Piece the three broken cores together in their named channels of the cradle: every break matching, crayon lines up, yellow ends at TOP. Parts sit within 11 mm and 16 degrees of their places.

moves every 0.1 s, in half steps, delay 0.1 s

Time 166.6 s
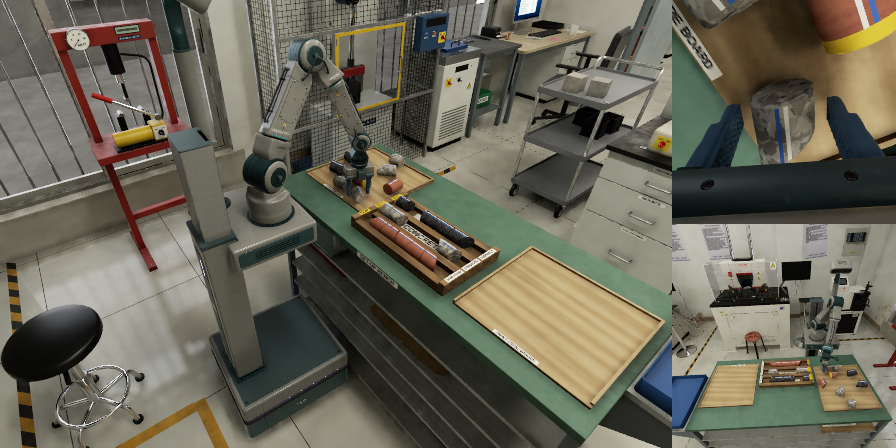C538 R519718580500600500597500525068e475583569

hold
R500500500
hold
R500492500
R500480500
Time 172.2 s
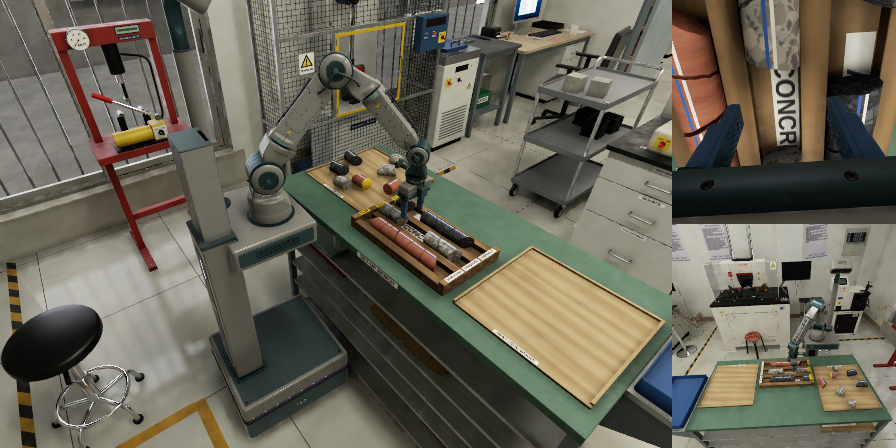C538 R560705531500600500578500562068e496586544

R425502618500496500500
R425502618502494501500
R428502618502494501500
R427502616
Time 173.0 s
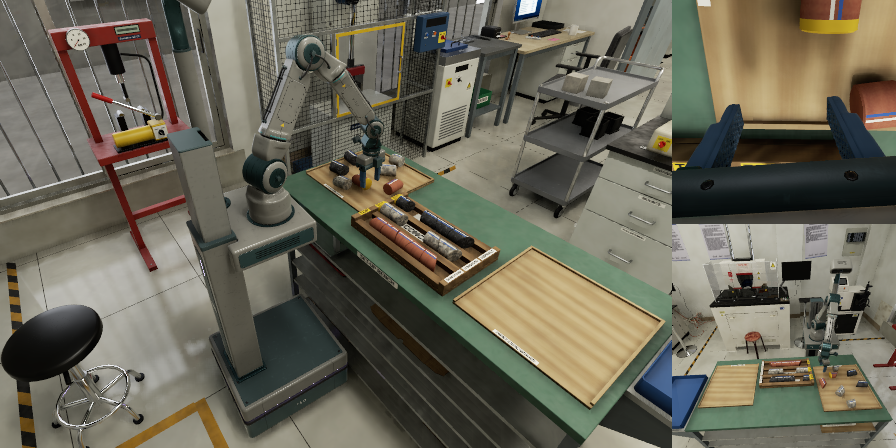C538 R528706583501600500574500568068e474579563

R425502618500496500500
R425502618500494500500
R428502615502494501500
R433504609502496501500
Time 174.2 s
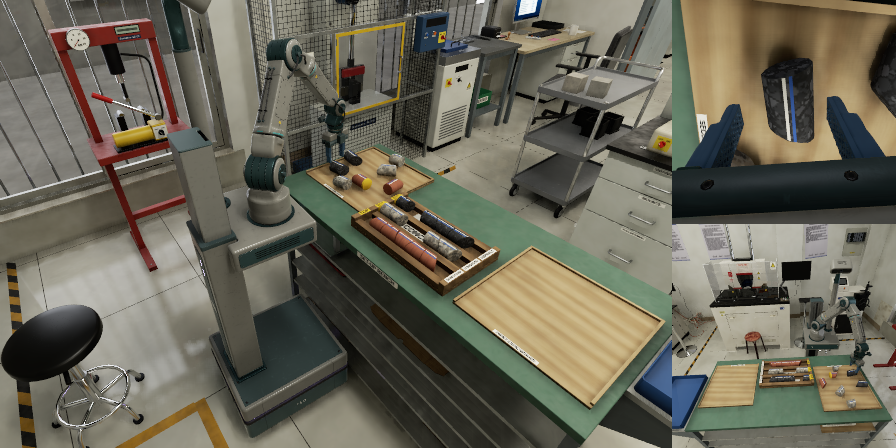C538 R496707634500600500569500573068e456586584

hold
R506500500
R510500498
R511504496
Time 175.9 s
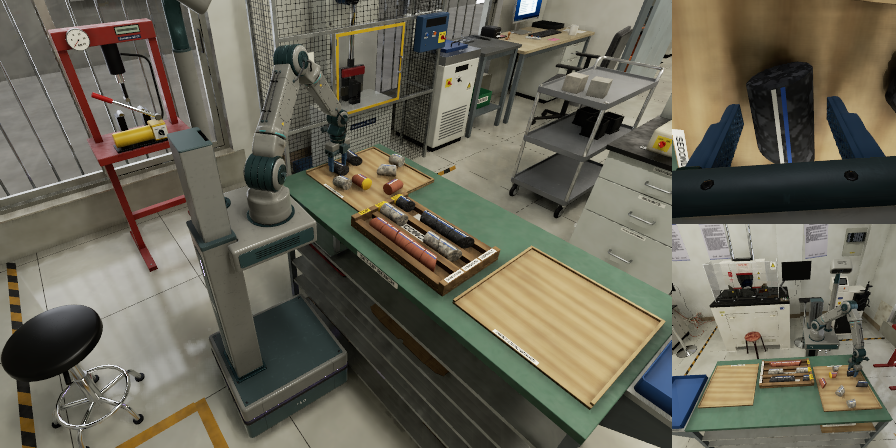C538 R499718634500600500569500573068e461592590

hold
hold
hold
R501492498
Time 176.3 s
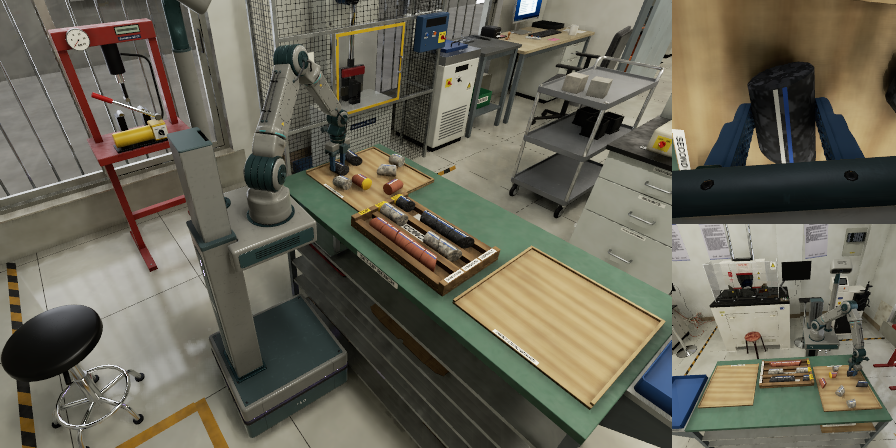C538 R498718634500600500569500573049e461592590

R501480498
R505456491501492498500
R515432479501480498500
R531426458500462500500
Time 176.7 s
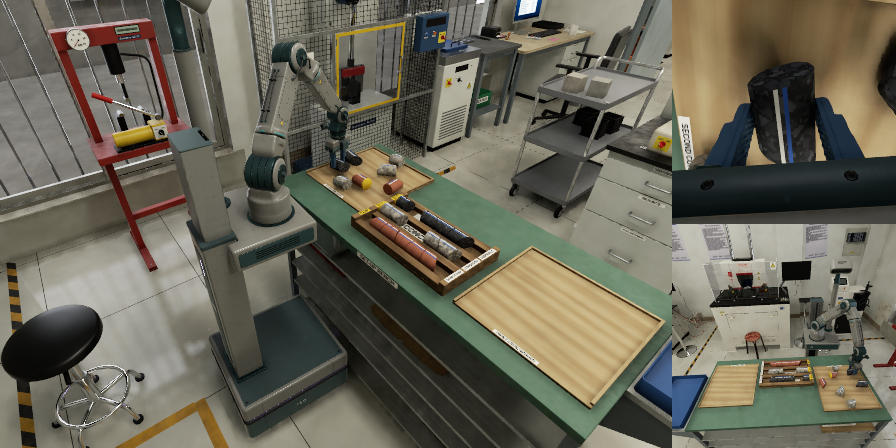C538 R499712632500600500565499576049e460589587

R549440437499442502500
R562462421500428500500
R568480414500420500500
R570492409500414500500
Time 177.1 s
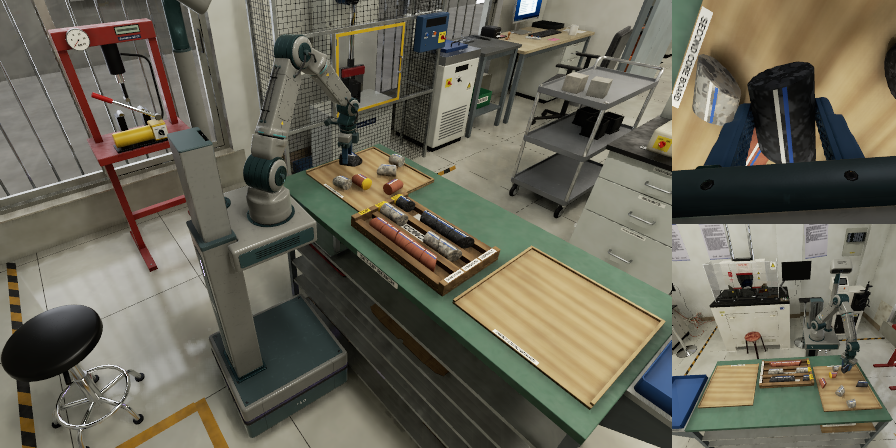C538 R510701618500600501525499597049e464581573

R570498409498412499500
R570498409498414499500
R570498409500414500500
R571498408500412500500
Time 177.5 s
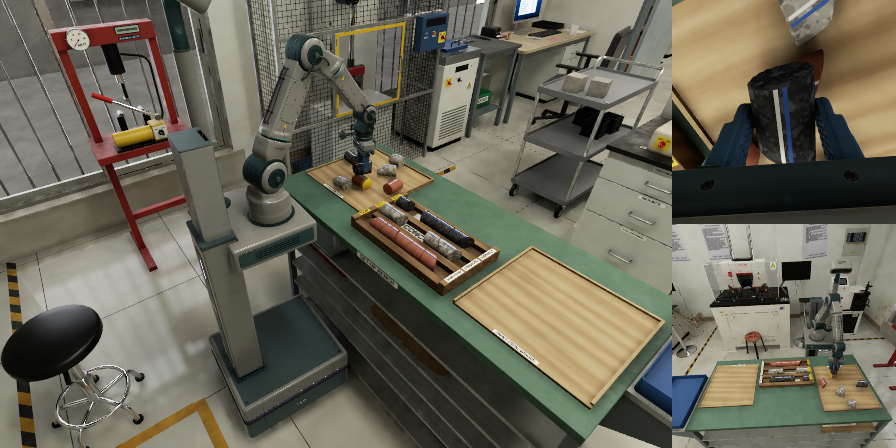C538 R526701598500600500461500592049e475579562

R572498406498412499500
R571498408498414499500
R570498409500414500500
R570498409500412500500
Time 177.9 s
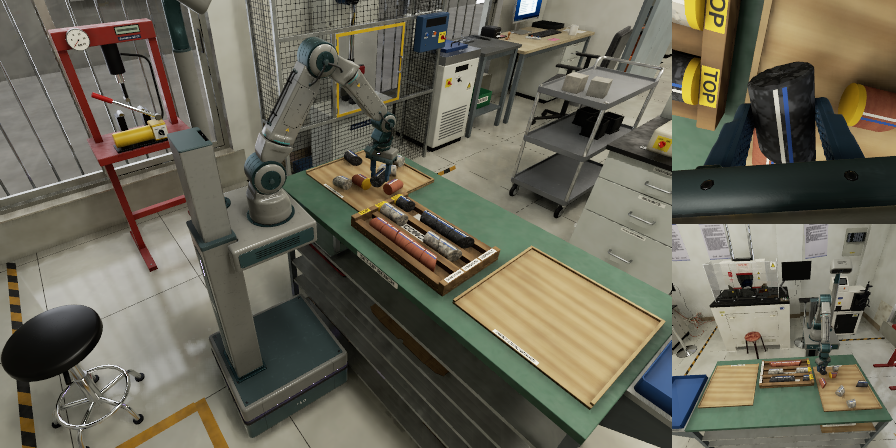C538 R541701578500600500413500549049e484579550

R571498408500412497500
R571498411500414497500
R567498413500416500500
R562498421500424500500
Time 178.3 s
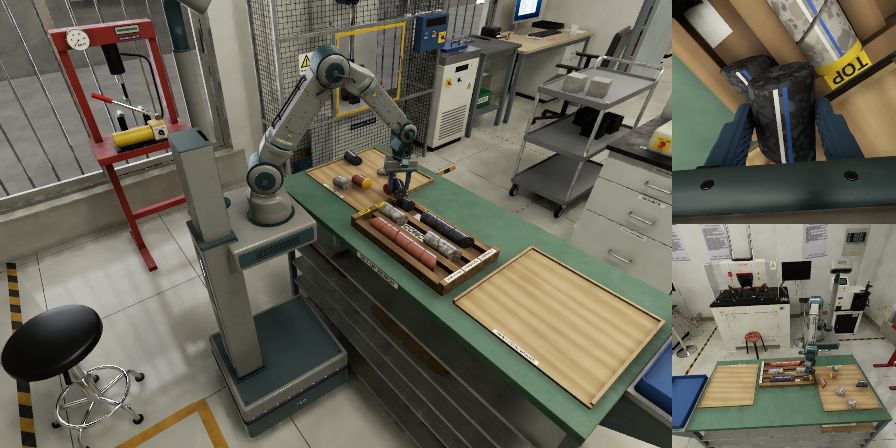C538 R557701558500600500401500485049e493582536

R552498434498436499500
R537498450498452499500
R523496470500470500500
R511498484500484500500
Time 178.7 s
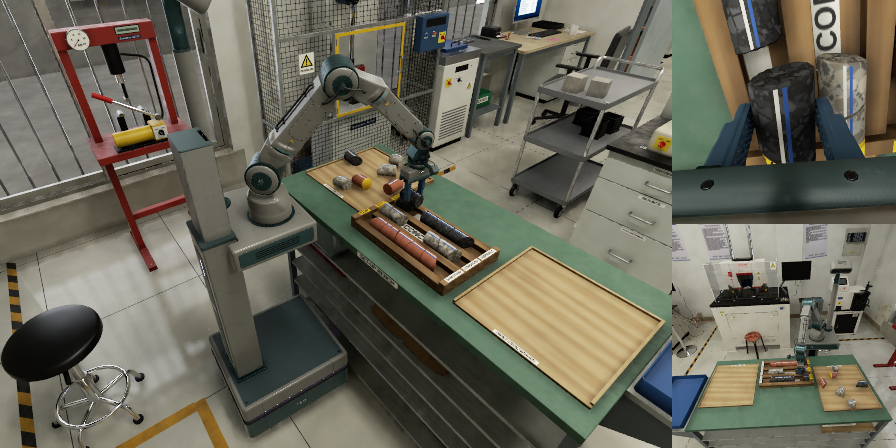C538 R567701545500600500416500445049e500586526

hold
hold
R500496500500500500500
hold
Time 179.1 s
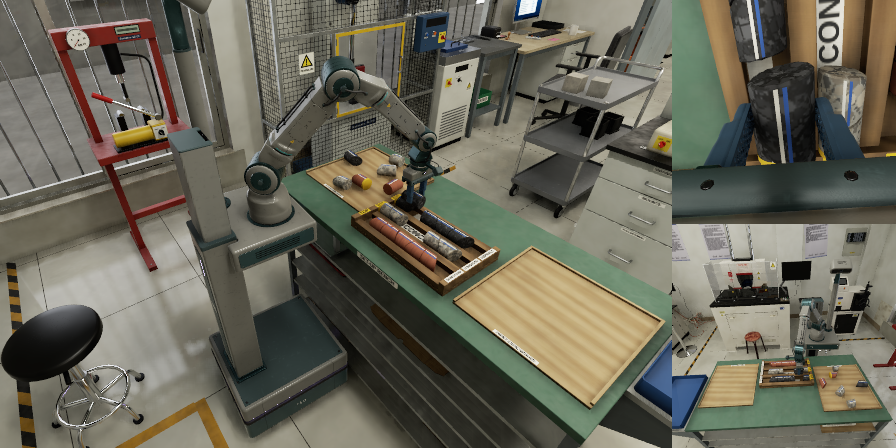C538 R568701544500600500419500441049e501587524

hold
R502506504
R505516507500498500500
R506528508
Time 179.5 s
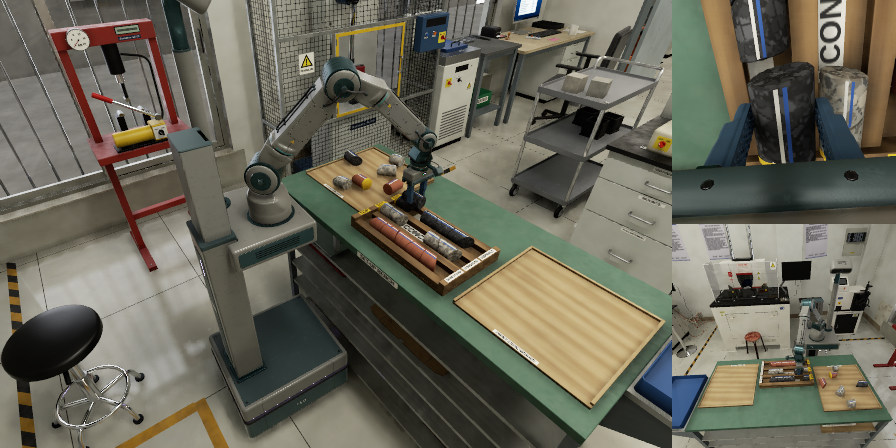C538 R568702544500600500419500441049e501588524

R508536506
R509540505
R509542505
R507536504
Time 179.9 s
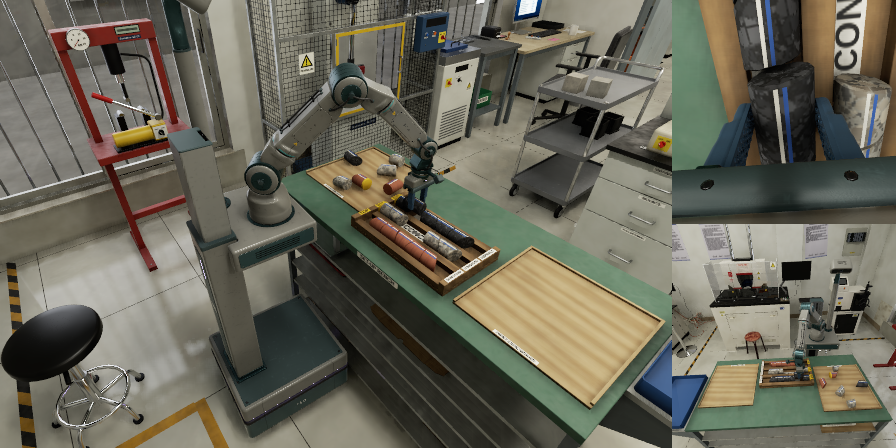C538 R570711546500600500420500440049e506592525

R506528505
R505518504
R502510501
R500504500
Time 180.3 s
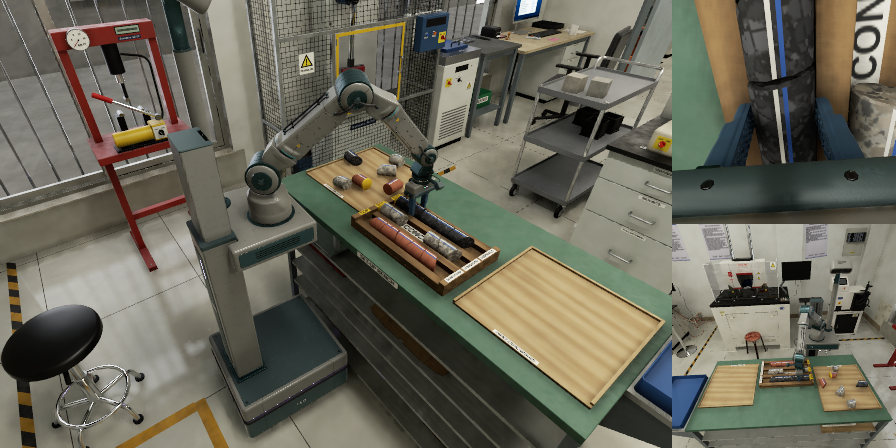C538 R571717547500600500420500440049e510596526

hold
hold
hold
R500500500500500500511
hold
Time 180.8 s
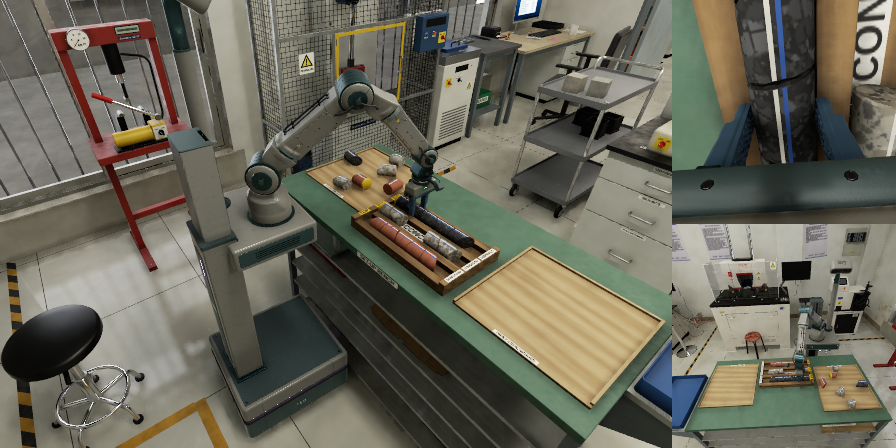C538 R571717547500600500420500440049e510597526

hold
hold
R498494499
R498482499
R500466500
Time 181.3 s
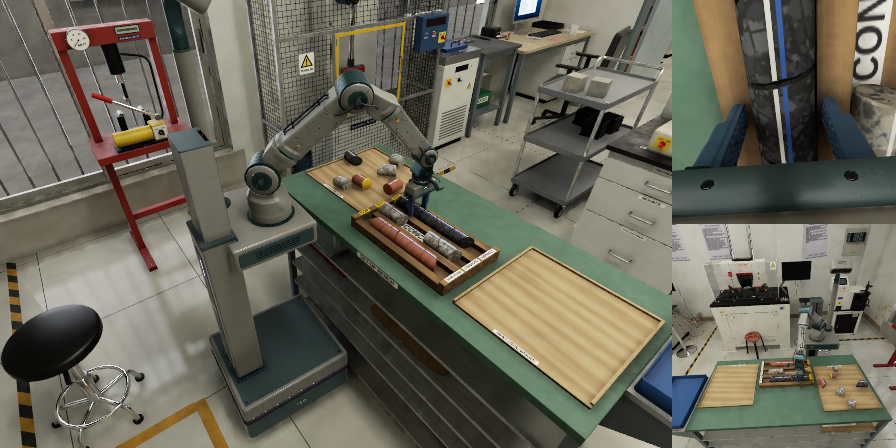C538 R571717547500600500420500440060e510596526

R499452502
R497452513500496500500
R494464532500492500500
R489482559500486500508
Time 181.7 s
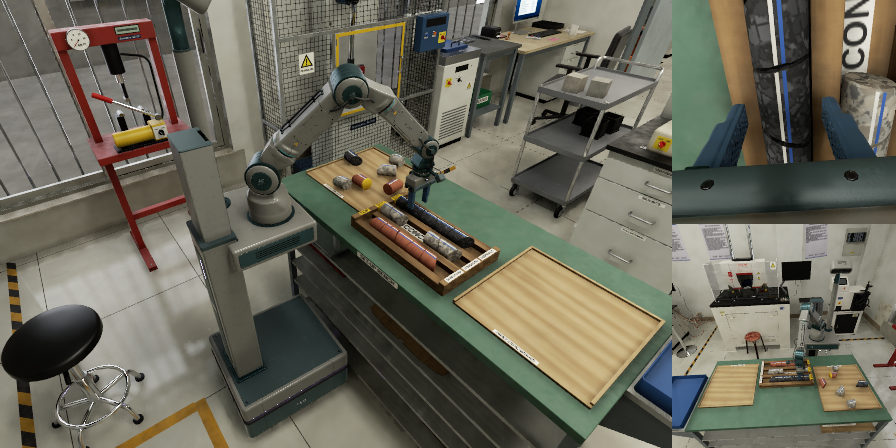C538 R571708547500600500420500440060e506592526

R485494585500478500500
R481498605500472500500
R479500617500468500500
R478502621500468500500
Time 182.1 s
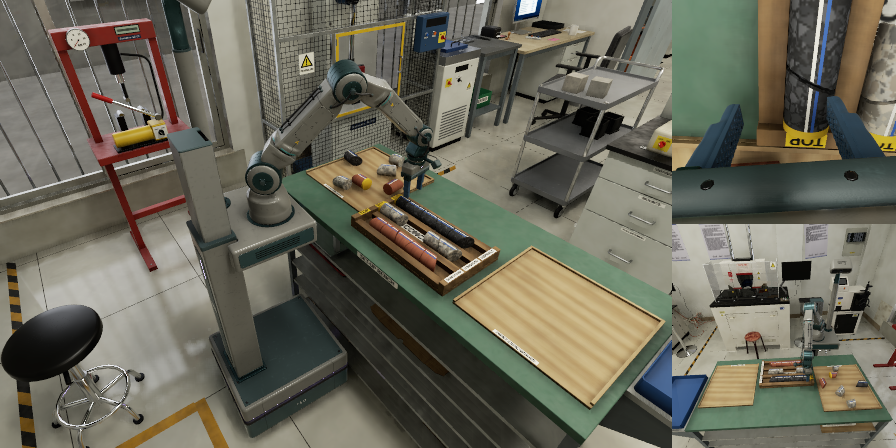C538 R568705565500600500431500428068e505592533

R477502622500468500500
R478502621500468500500
R478502621500468500500
R480504619500470500500
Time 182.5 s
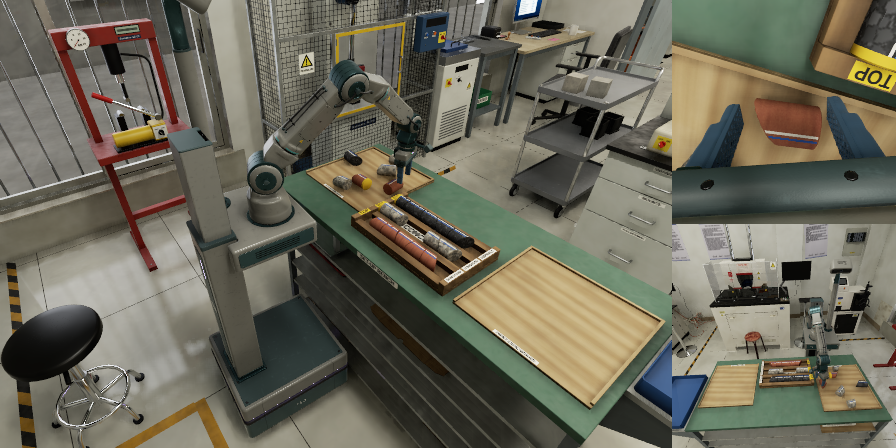C538 R563706591500600500450500413068e507596545

R478504618500470500500
R480504604501472498500
R483502588501476498500
R489502565502482501500
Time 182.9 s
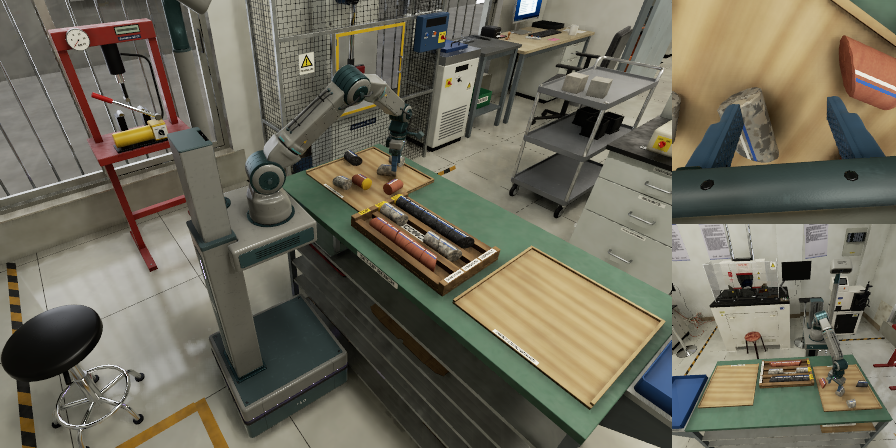C538 R558707616500600500471500404068e509603558

R493502542502490501500
R496502520501494498500
R498498509
R499498502500500500500
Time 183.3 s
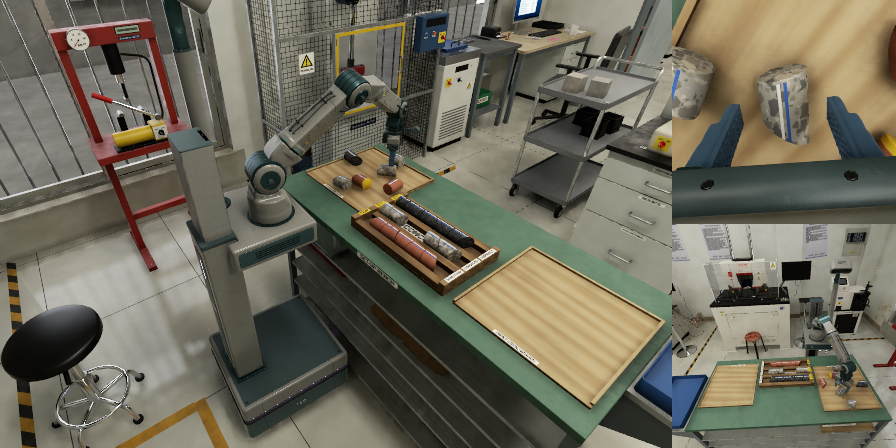C538 R556707627500600500481500402068e510607563

R501500498
hold
hold
R496508502
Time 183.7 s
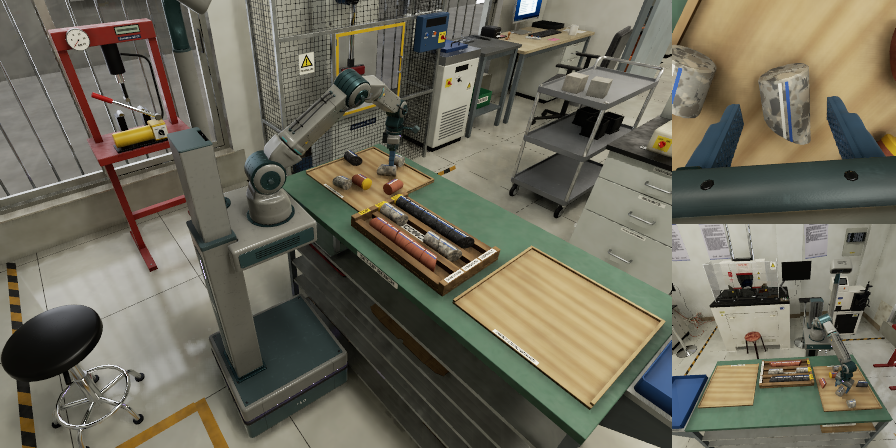C538 R556707627500600500481500402068e510607564

R492518501500502500500
R492530501
R494538500
R497540500
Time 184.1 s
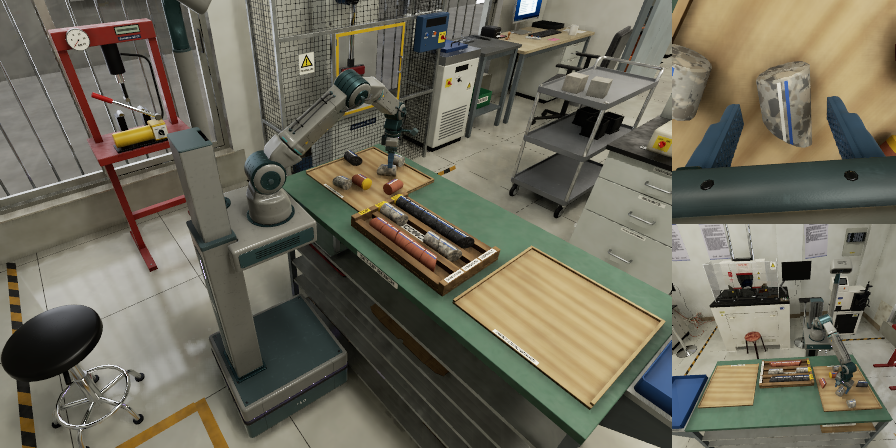C538 R555711627500600500480500402068e510608564

R500532500
R500520500
R500512500
R500506500
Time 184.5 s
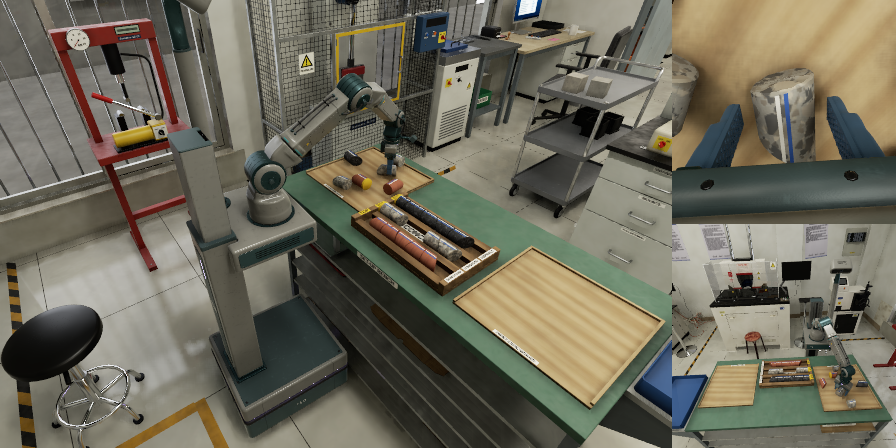C538 R555718627500600500480500402068e511611566

hold
hold
R500500500500500500470
hold
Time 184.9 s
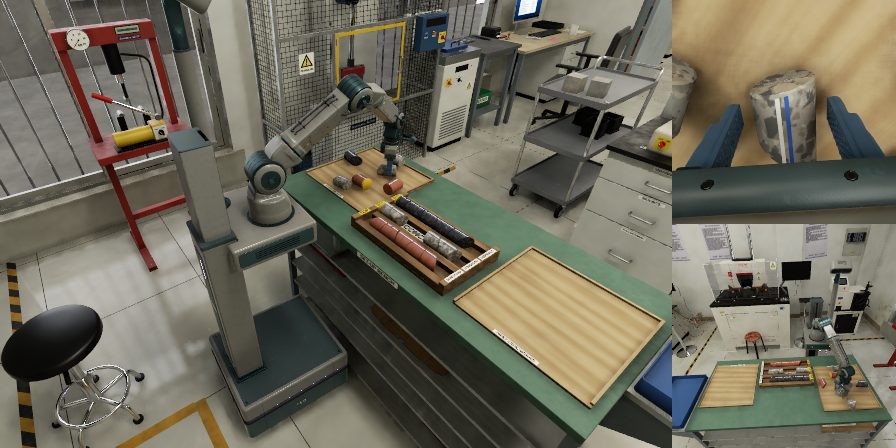C538 R555719627500600500480500402068e512612566

hold
hold
R500496500
R500486500
R501468496500502500500
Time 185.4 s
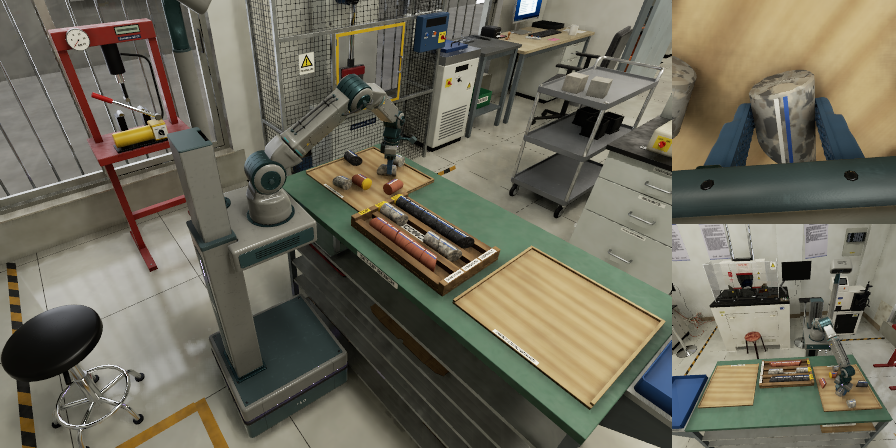C538 R555719627500600500480500402049e512612566

R501444480500504500500
R504426459500508500500
R507430427500514500500
R511448401500518500500
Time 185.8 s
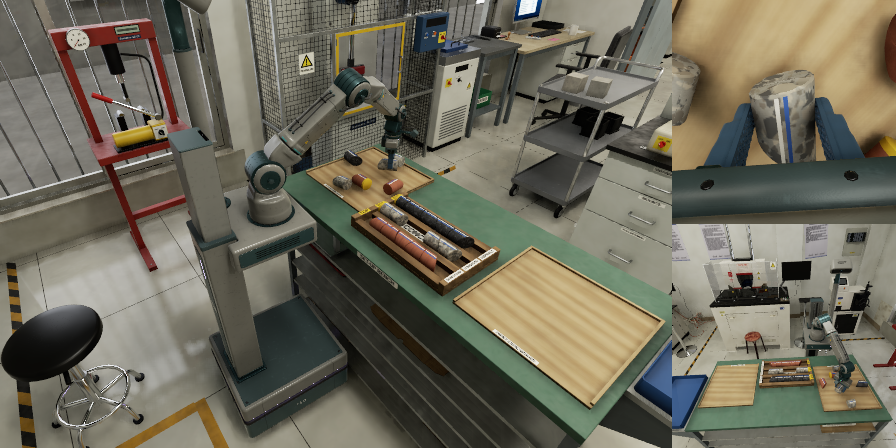C538 R555708623500600500477500403049e509604561

R515472384500522500500
R516488374499524502500
R515496371499524502500
R514498373499524502500
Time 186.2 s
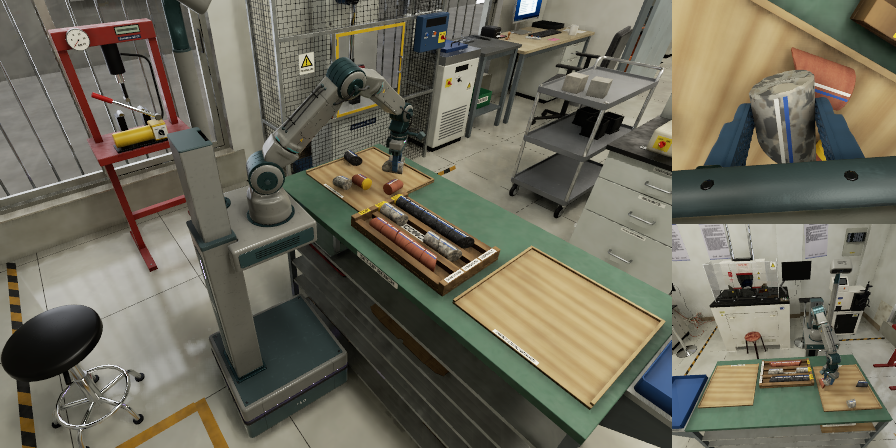C538 R558701599500600500461500408049e505594547

R514498373500524500500
R515498371500524500500
R515498371500524500500
R516498374500524500500
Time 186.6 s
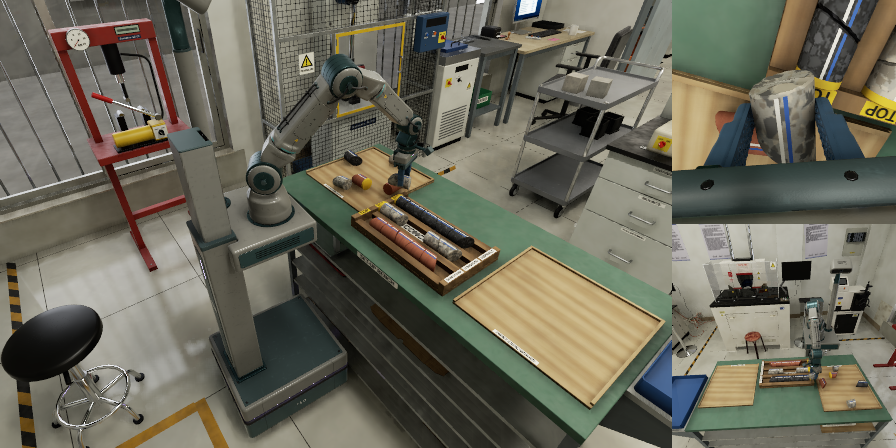C538 R562701570500600500445500416049e501588533

R514498373499524502500
R514498373499524502500
R514498375500522500500
R515498381500522500500
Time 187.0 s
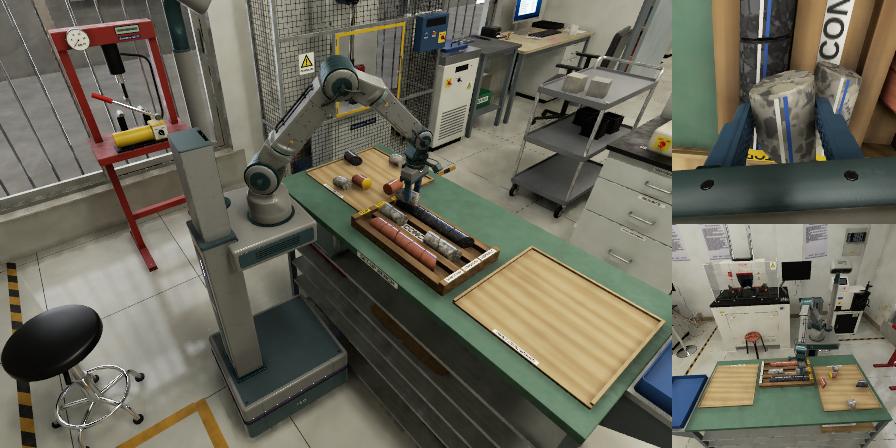C538 R565701543500600500431500428049e499586521

R513498398500520500500
R509498418500516500500
R506498444498510499500
R503496469498506499500
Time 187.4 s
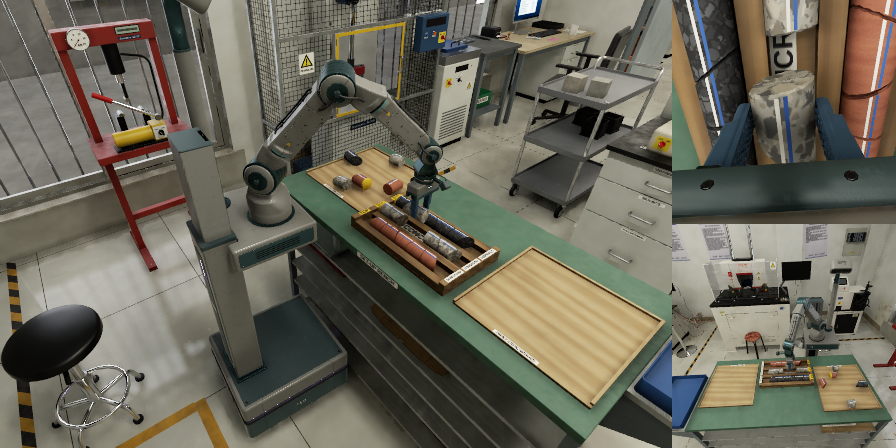C538 R568701520500600501421500439049e498587512

R503498487
R501498496
hold
hold
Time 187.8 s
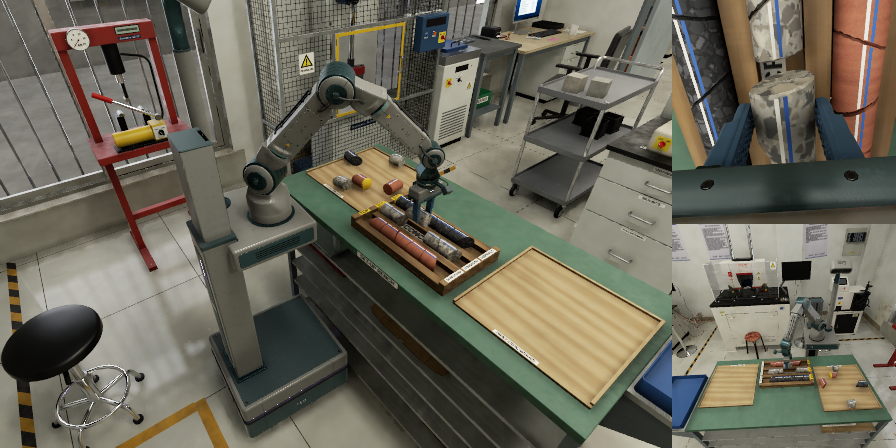C538 R568701515500600500419500441049e498587511

R502506501502500501500
R503516503
R504528501
R504538498
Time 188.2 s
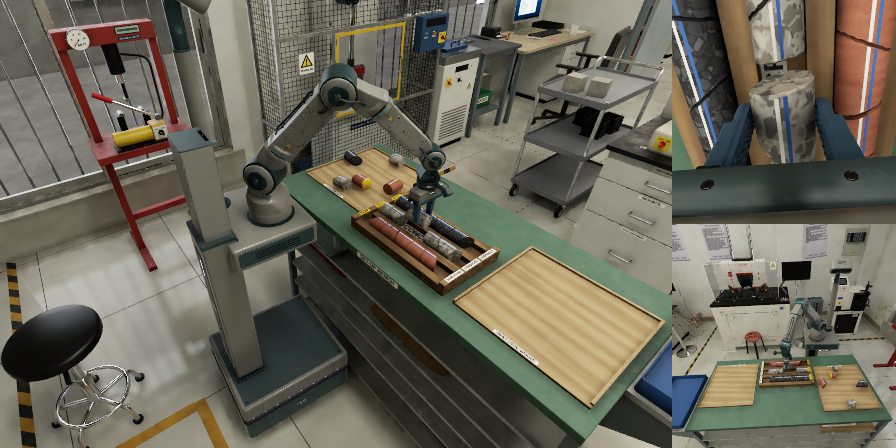C538 R569704516500600500419500441049e500588510

R503542497
R503542497
R501536498
R501530498
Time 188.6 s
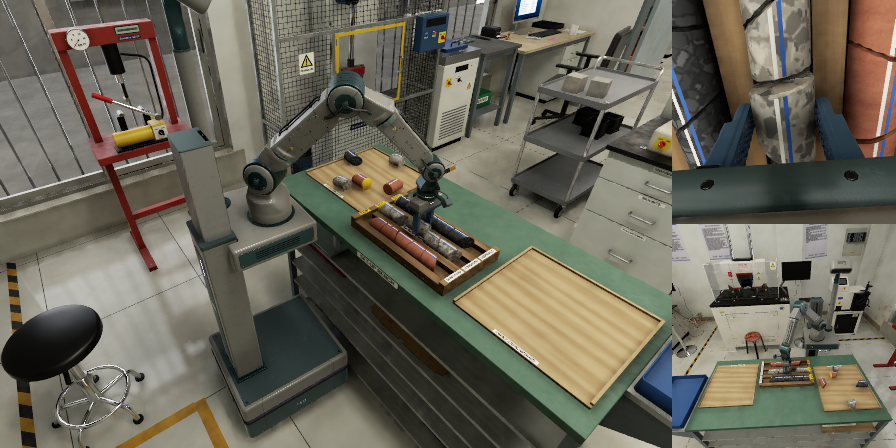C538 R570713515500600500419500441049e504593510

R500520497
R500512497
hold
hold
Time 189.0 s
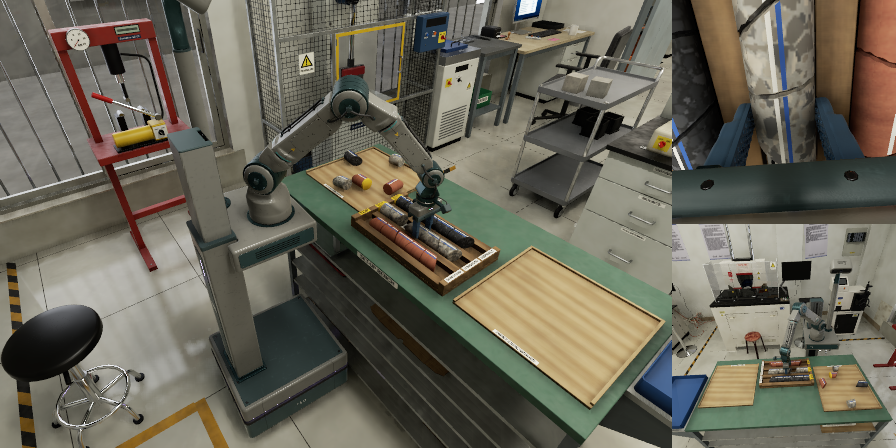C538 R570717515500600500419500441049e507595509

R500502500500500500511
hold
hold
hold
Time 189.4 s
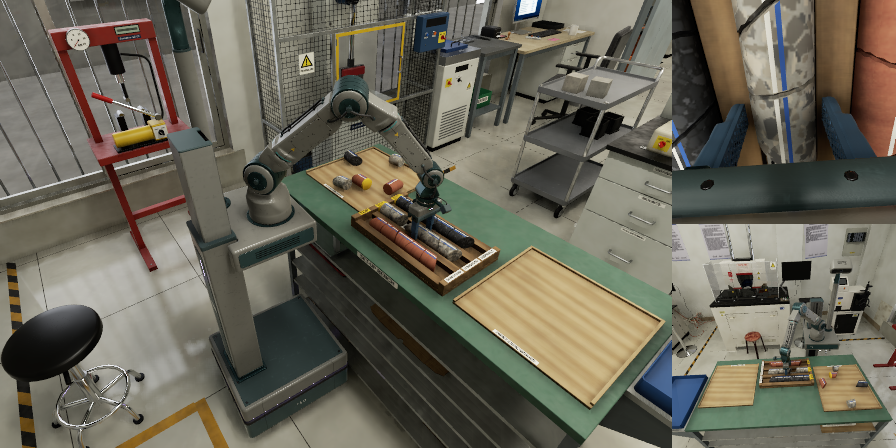C538 R570718515500600500419500441060e507596509

R500496500
R500488500
R500476500
R496458505
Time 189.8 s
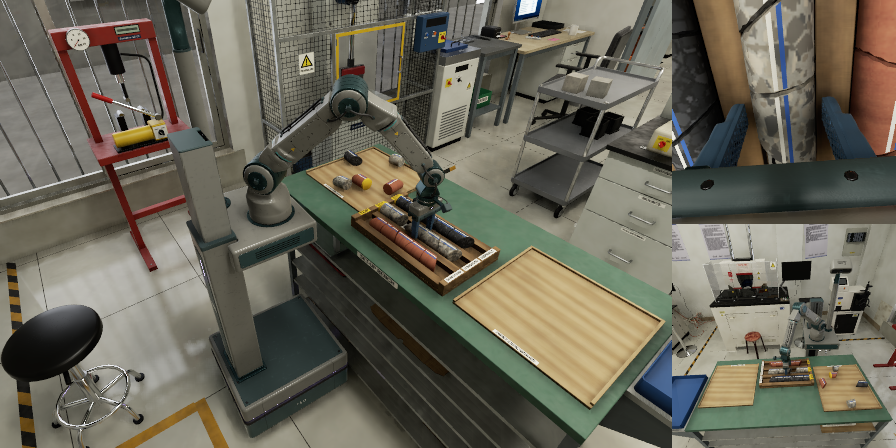C538 R570716515500600500419500441060e507595509

R491448513
R482458537
R471474562499500502508
R456488589
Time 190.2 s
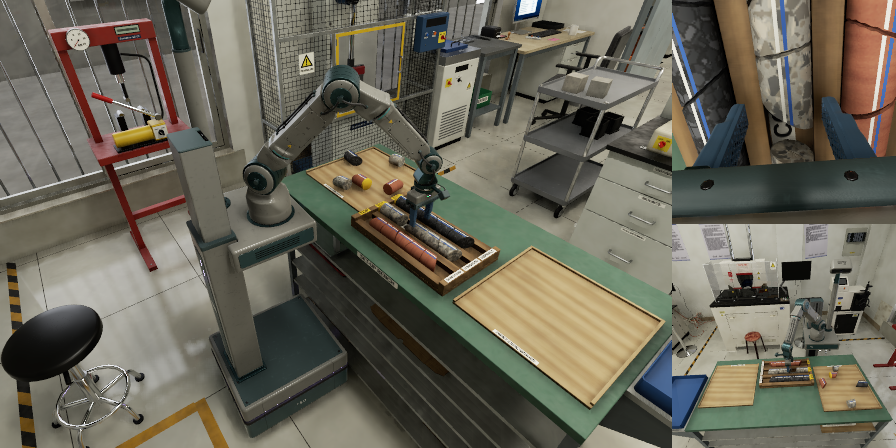C538 R567707520500600500419500441064e501590511

R446496609
R440502620500498500500
R439504624
R439502624
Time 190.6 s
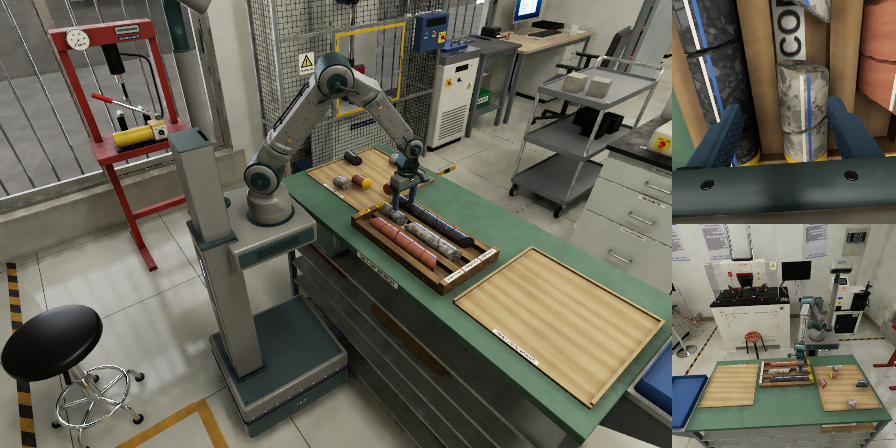C538 R555706544500600500420499440068e497584523

R439502624
R439504624
R439504621500498500500
R440504620
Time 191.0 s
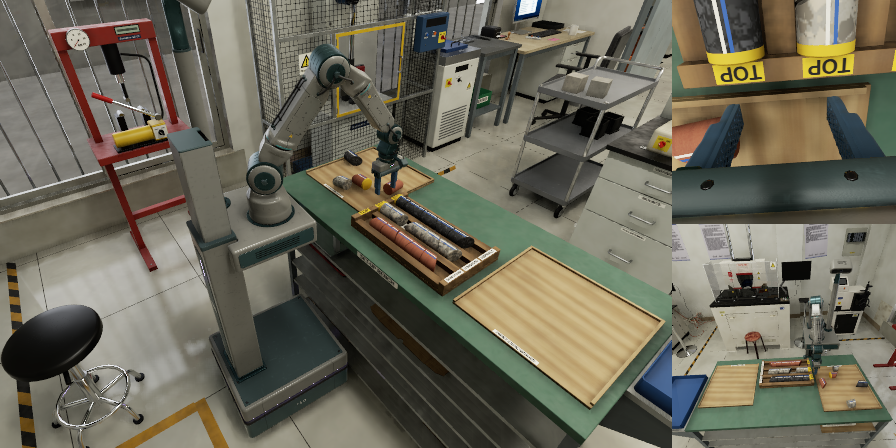C538 R542707571499600499420499440068e493582536

R442504617
R451504600
R462502578
R474502552503498500500
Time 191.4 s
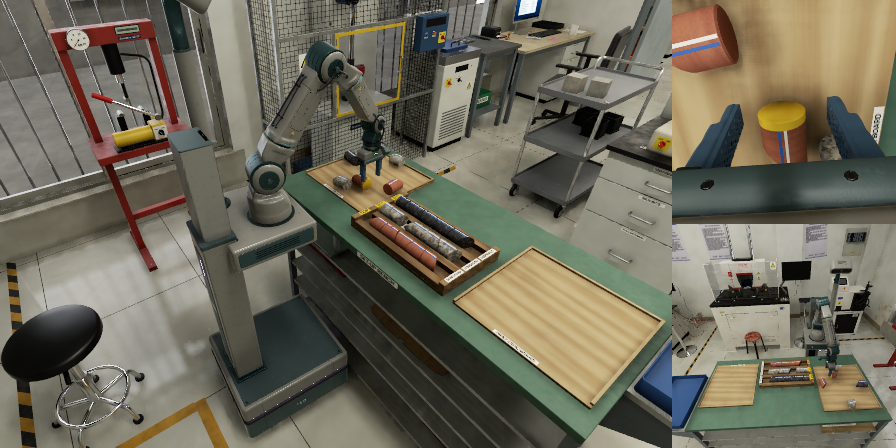C538 R530707595500600499420499440068e490583549

R484502531
R493500515
hold
hold
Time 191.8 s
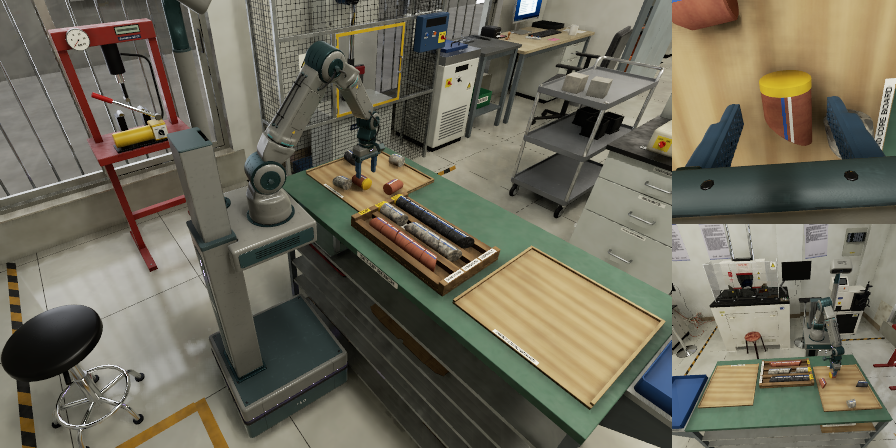C538 R527708601500600500421500439068e490584553

hold
hold
R496508502
R493516505
R493528505
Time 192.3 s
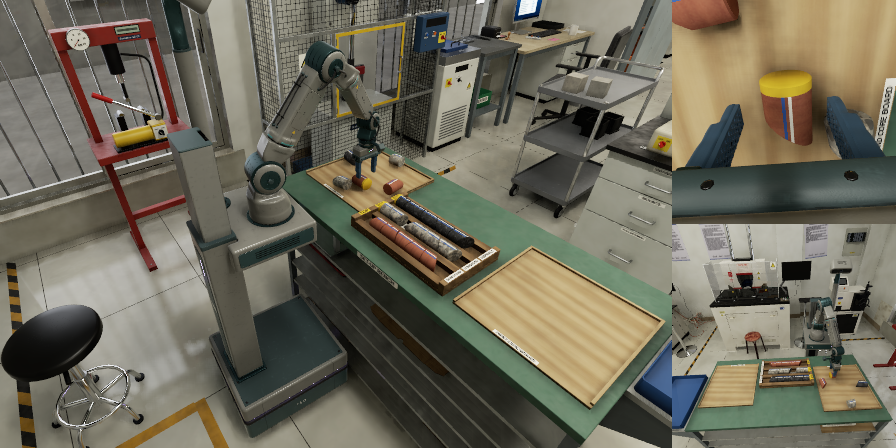C538 R527708601500600500421500439068e490584553

R495538503
R497536500
R500528500500502500500
R500520500
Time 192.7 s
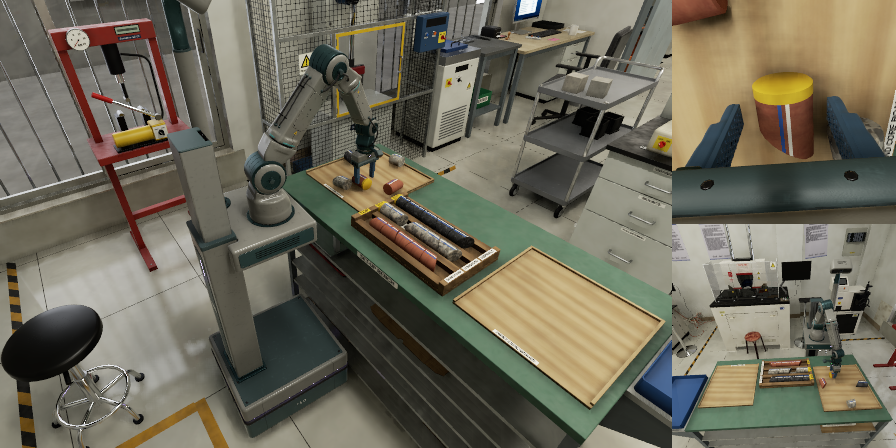C538 R526715602500600500421500439068e493587557

R500512500
R500506500
hold
hold
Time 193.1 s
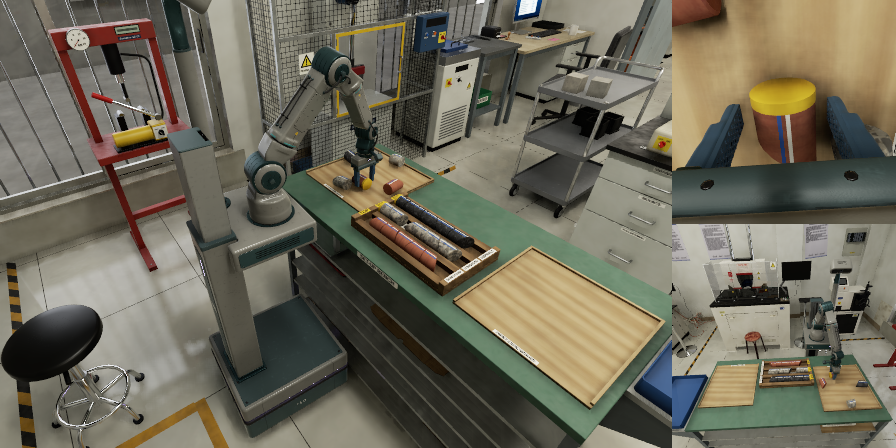C538 R526718602500600500420500440068e494589558

hold
R500498500500500500470
hold
R500500500
hold
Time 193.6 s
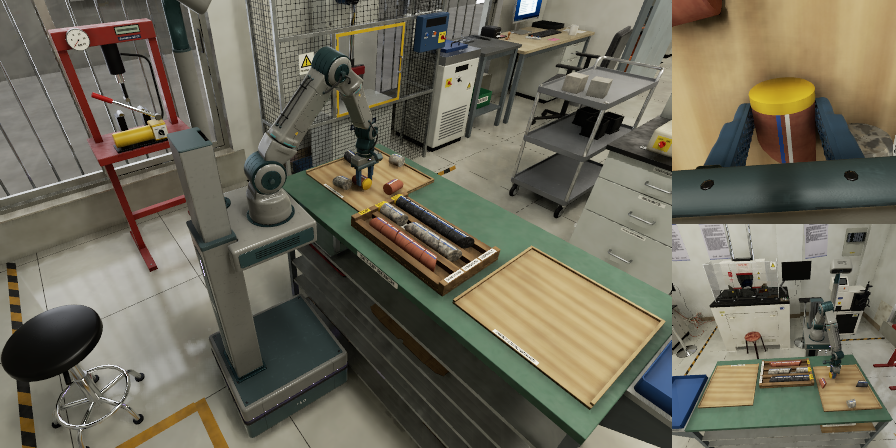C538 R526718602500600500420500440049e494589558

R498492499
R498480499
R500458494500508500500
R502436486500520500500
R502428473500540500500
